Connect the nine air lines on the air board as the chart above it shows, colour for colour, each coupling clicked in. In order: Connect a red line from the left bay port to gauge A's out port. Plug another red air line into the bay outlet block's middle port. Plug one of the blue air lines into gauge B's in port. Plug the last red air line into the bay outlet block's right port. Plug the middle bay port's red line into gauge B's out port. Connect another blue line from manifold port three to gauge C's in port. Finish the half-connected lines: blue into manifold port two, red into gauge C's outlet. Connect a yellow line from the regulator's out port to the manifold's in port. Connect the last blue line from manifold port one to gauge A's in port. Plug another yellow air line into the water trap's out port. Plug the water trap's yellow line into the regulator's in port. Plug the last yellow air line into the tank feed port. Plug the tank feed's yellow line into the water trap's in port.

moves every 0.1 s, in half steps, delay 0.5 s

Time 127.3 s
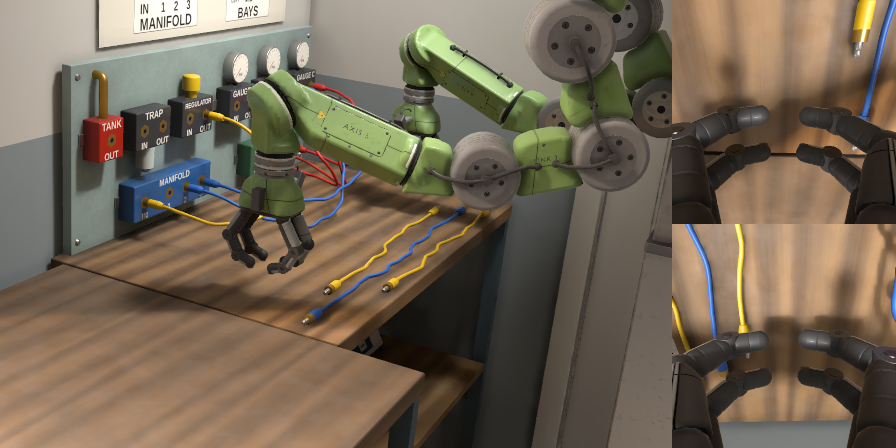C518 R545625710500600500410500545022t518481631i518519631m482520631r482481631e610584675 L483631587500600500589500455022t518519631i518481631m482481631r482519631e559585580

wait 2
B496500500
B484500500
B468500500
B456500499
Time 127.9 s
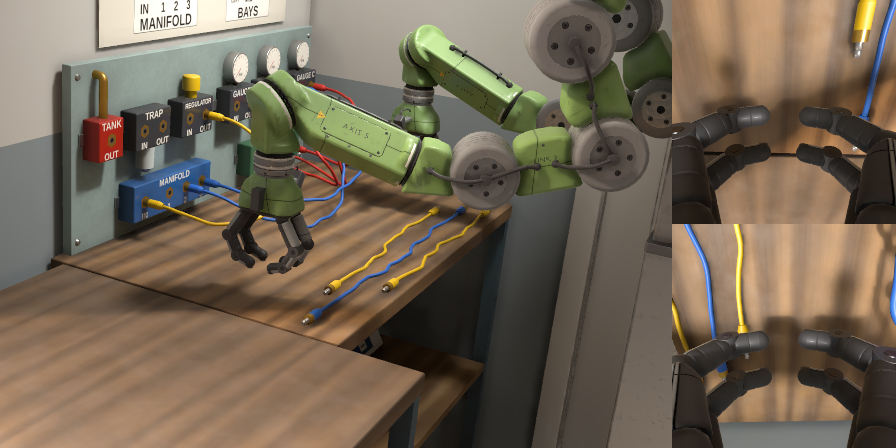C518 R545625710500600500410500544022t518481631i518519631m482520631r482481631e610584675 L483631587500600500589500455022t518519631i518481631m482481631r482519631e559585580

B453500499
B459500499
B473500500
hold
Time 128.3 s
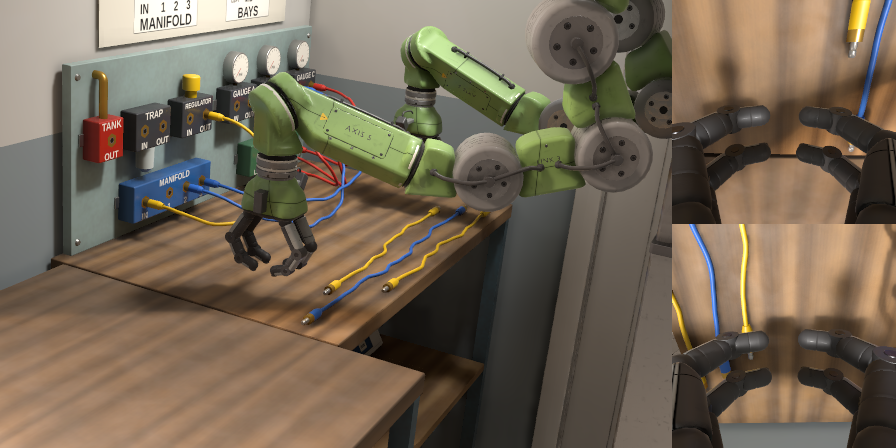C518 R549626708500600500410501544022t518481631i518519631m482520631r482481631e617584672 L488632585501600500589499455022t518519631i518481631m482481631r482519631e565585577

hold
hold
hold
hold
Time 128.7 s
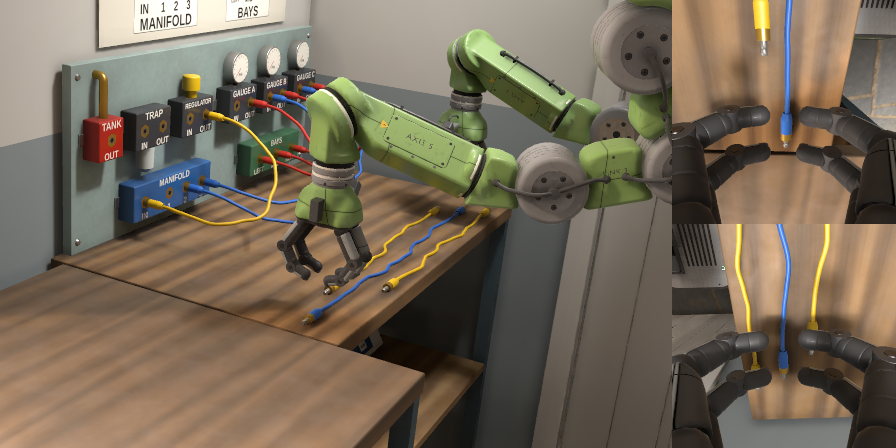C518 R569624698499600500411499545022t518481631i518519631m482520631r482481631e632584664 L507630575499600501589502455022t518519631i518481631m482481631r482519631e580585570

L515492494
R506496497
hold
hold
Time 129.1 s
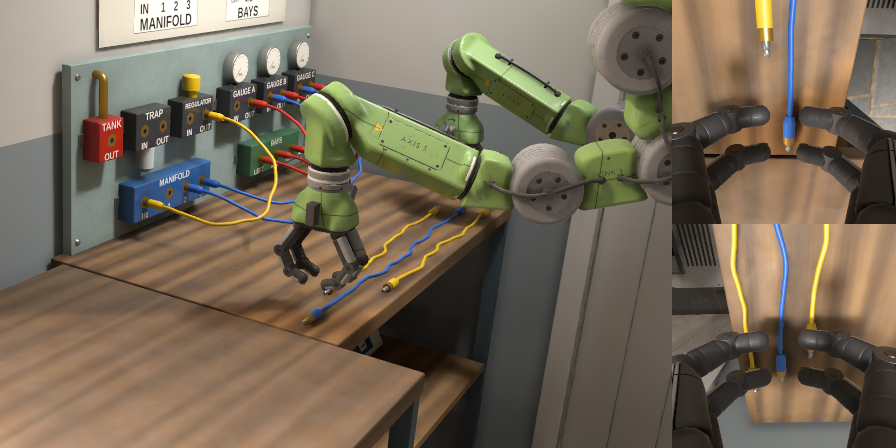C518 R565626700500600500411500545022t518481631i518519631m482520631r482481631e631584664 L503632577500600500589500455022t518519631i518481631m482481631r482519631e579585570

hold
R502506500
R504510499 L504498499
R502516498e500504500 L502498498e494510501
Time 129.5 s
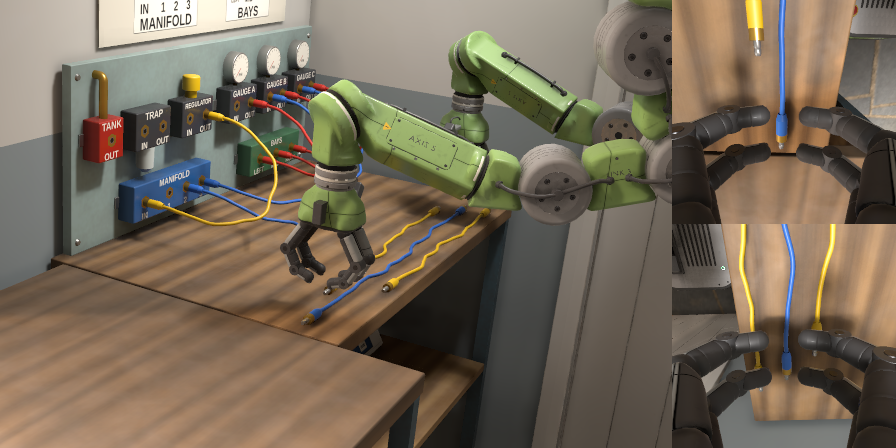C518 R567625699499600500411499545022t518481631i518519631m482520631r482481631e632584664 L505631576500600500589501455022t518519631i518481631m482481631r482519631e580585570

R500518498e500498500 Le492512501
R500520500
R500518500 L498500502
R500510500
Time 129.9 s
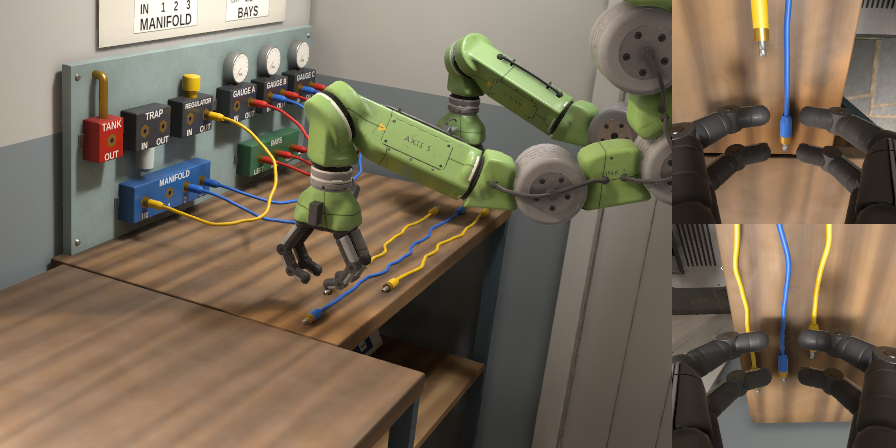C518 R566627699500600500411500545022t518481631i518519631m482520631r482481631e632585664 L505631577500600500589500455022t518519631i518481631m482481631r482519631e580585570

hold
hold
L502498498
Re489526505
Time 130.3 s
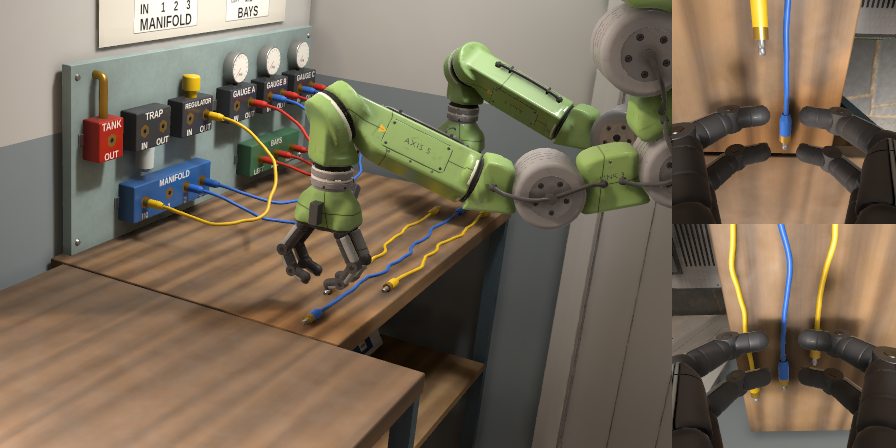C518 R566631699500600500410500545022t518481631i518519631m482520631r482481631e632586664 L504631577500600500589500455022t518519631i518481631m482481631r482519631e579586570

Re489526505
Re491520505 L504498500
Re492518503
Re492518503
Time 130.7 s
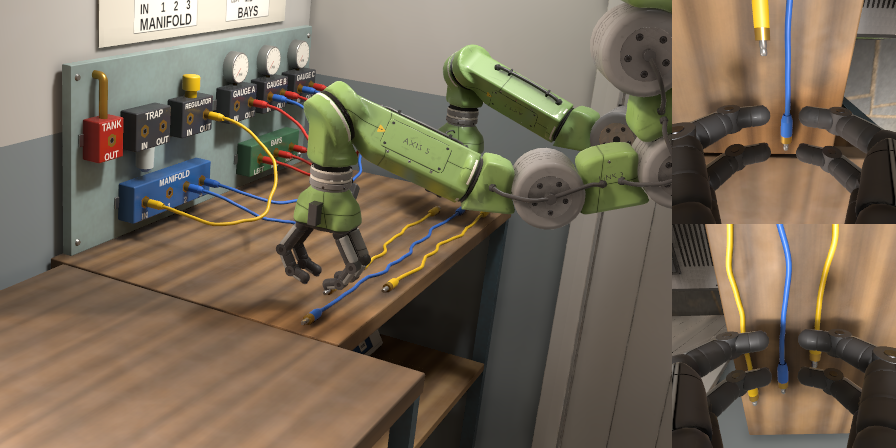C518 R566631699500600500410500545022t518481631i518519631m482520631r482481631e632586664 L504631577500600500589500455022t518519631i518481631m482481631r482519631e579586570

Re492518503
Re491518505
Re491518505
Re491518505
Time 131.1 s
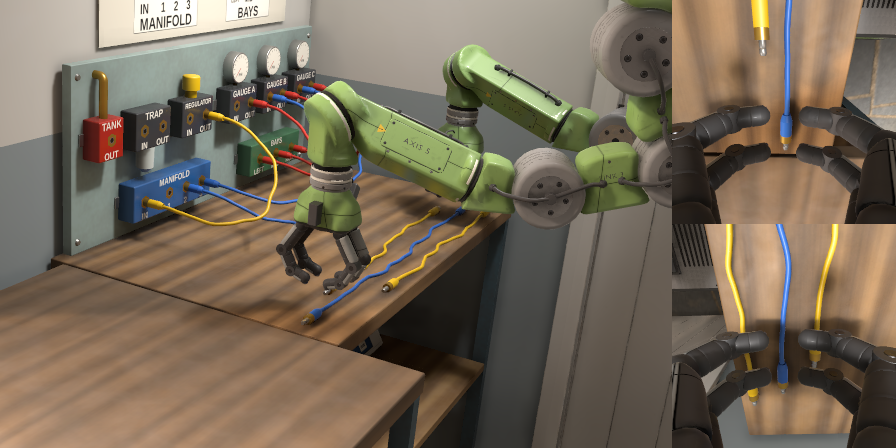C518 R565631699500600500411500545022t518481631i518519631m482520631r482481631e632587664 L504631577500600500589500455022t518519631i518481631m482481631r482519631e579586570

R505506507 L502504500
R512516516 L502514498
R519530527 L504526497498500500500
R524540537500500498500 L504538497
R516540534 L504544499
R499528522 L502540498500500500500
R484514516 L502532498
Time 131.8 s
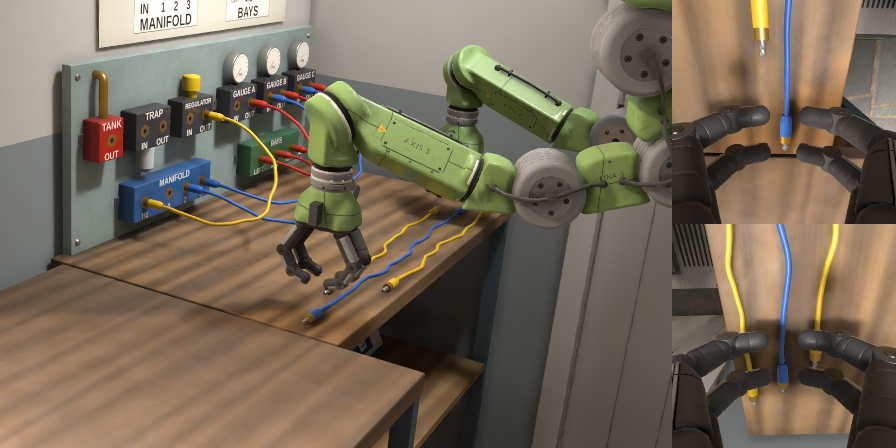C518 R566632700500600500410500545022t518481631i518519631m482520631r482481631e632588664 L504632577500600500589500455022t518519631i518481631m482481631r482519631e579587570

R470504516 L502522500
R468502516 L502510500
R474504513500498500500 L502504500
R485508506500490500500
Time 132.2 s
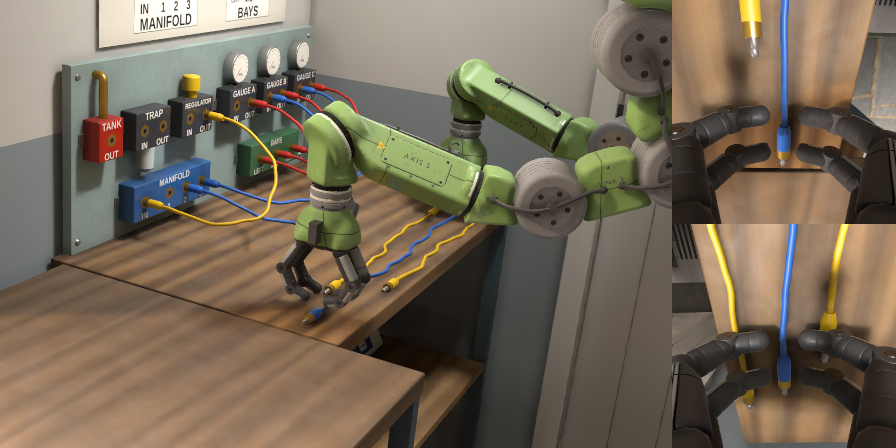C518 R569641707501600499411501545022t518481631i518519631m482520631r482481631e632592666 L505641576500600499589499455022t518519631i518481631m482481631r482519631e580591570

R500516500500480500500i500504503
R511520495500476500500i500505504
R513522494500478498500i500506506
R511520493500486498500i500508508
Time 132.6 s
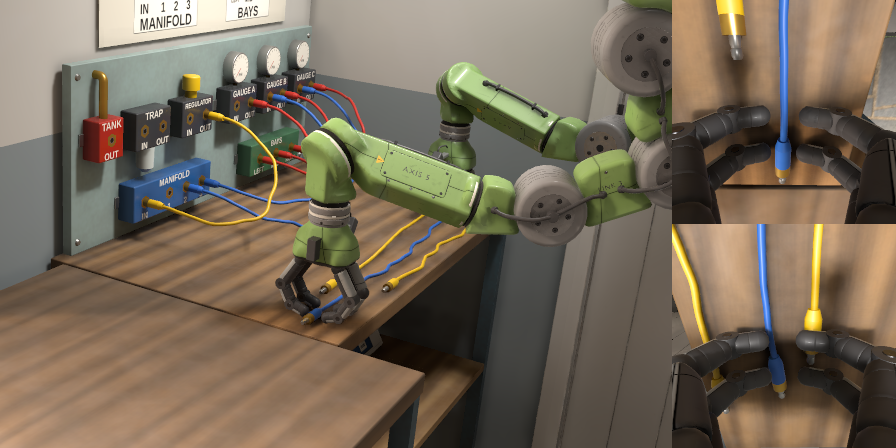C518 R563641711501600500410501544020t518481631i518516629m482520631r482481631e626591670 L505644576500600499589500455022t518519631i518481630m482481630r482519631e581592570

Ri500510509
Ri500511510 Li500500501
R504520497i500512510m500499500
Ri500513511
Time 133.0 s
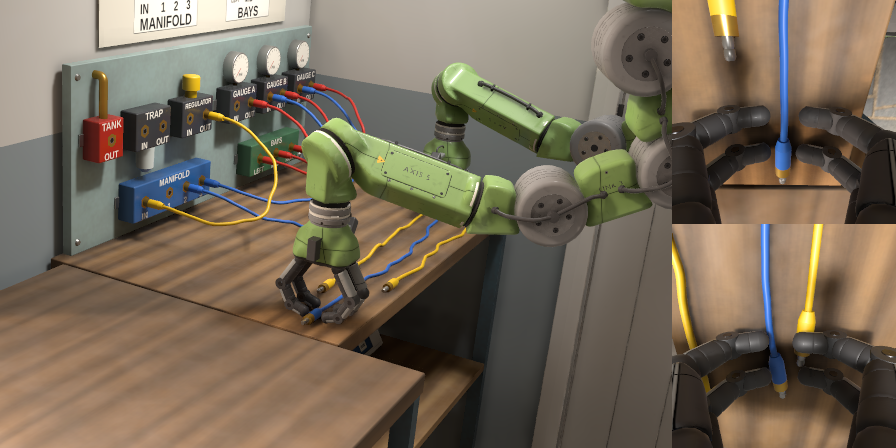C518 R563642711499600500405499532017t518481631i518514625m482519631r482481631e626592669 L505644576500600500589500455022t518519630i518481630m482481630r482519631e581593570

R505506495501498494500i500514511 Lt500501500
R505482495i500516511 Lr500501500
R503476494500498496500i500515509 Lt500501501
R503486494500496498500i500506502
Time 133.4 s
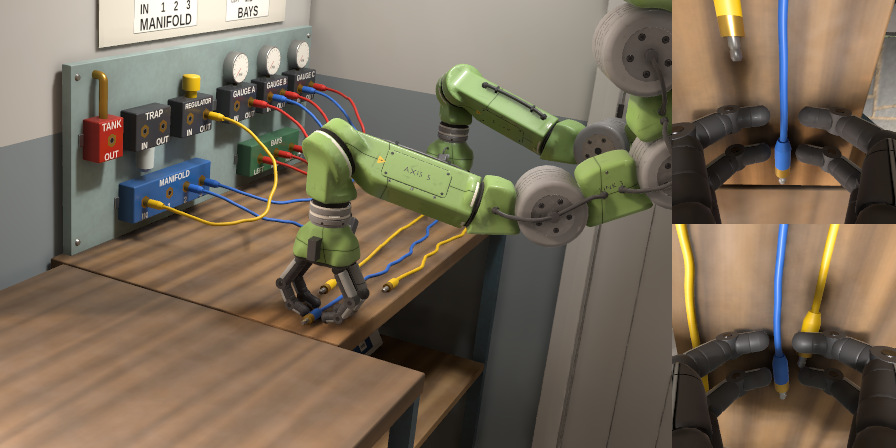C518 R563642711498600500404498528017t518481631i518514626m482520631r482481631e627593669 L505644576500600500589500455021t518519630i518481630m482481630r482519631e581593570

R503508492500496498500i500493496
R503534494i500490494 Li500498501
R502538498i500492495
R504528499 Lm500499501
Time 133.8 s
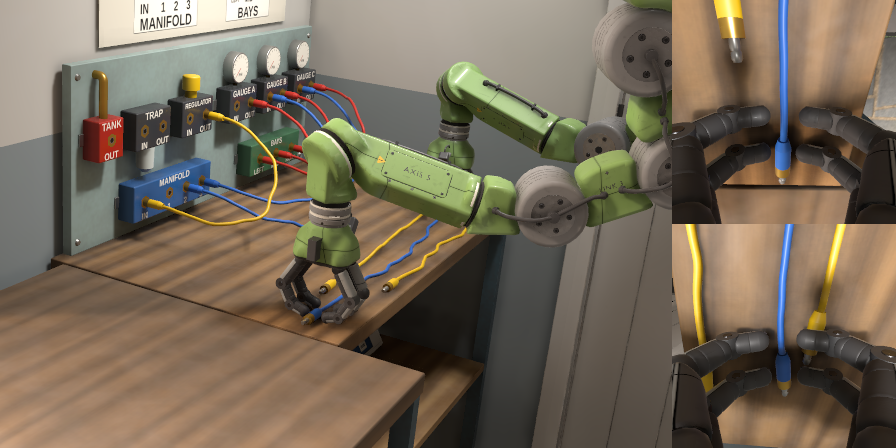C518 R564640711499600500404499527029t518481631i518526636m482519631r482481631e627591669 L505644576500600499589500455022t518519630i518482630m482481630r482519630e581593570

R506522499m500502501
Ri500504504
Ri500505505m500503503
Ri500506506
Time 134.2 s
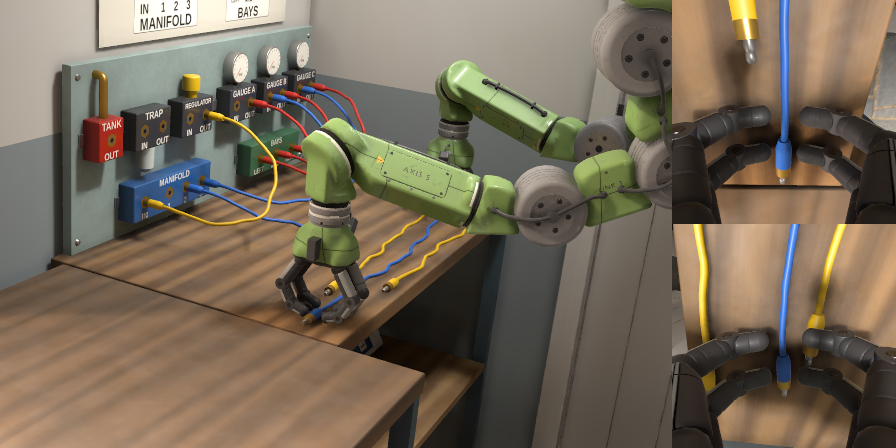C518 R564641710499600500403499525022t518481631i518519630m482519631r482481631e627592668 L505644576500600500589500455021t518519631i518482630m482481630r482519630e581592570

Ri500507507m500504504 Li500499501
Ri500508508m500505504
Ri500509508m500505504 Lt500498500i500502500m500502500r500497500
Ri500510508m500505504 Lt500495500i500505500m500505500r500495500
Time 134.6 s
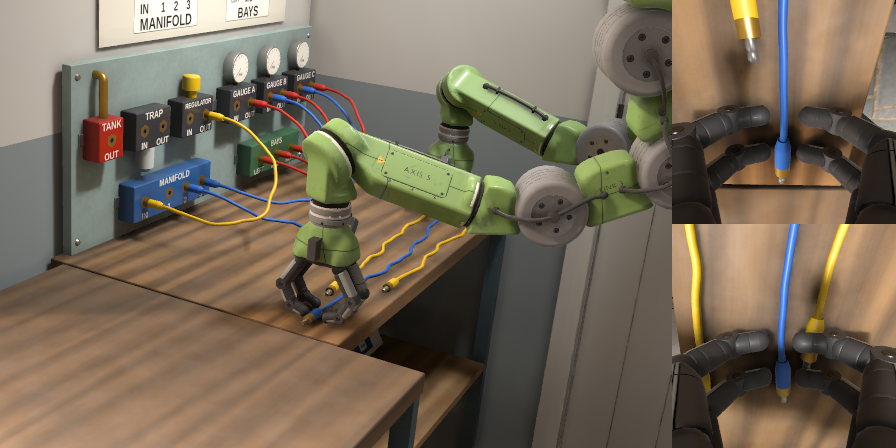C518 R564642710498600501403498525017t518481631i518514626m482517628r482481631e628593668 L505644576500600500589500455022t518519631i518481630m482481631r482519630e581593570

Ri500511508m500505504
Ri500511508m500505504 Li500505500m500505500r500495500
Ri500511508m500505504 Lt500498500i500505500m500505500r500495500
Lt500498500i500505500m500502500r500495500
Ri500511508 Lt500497500i500505500m500499500r500501500
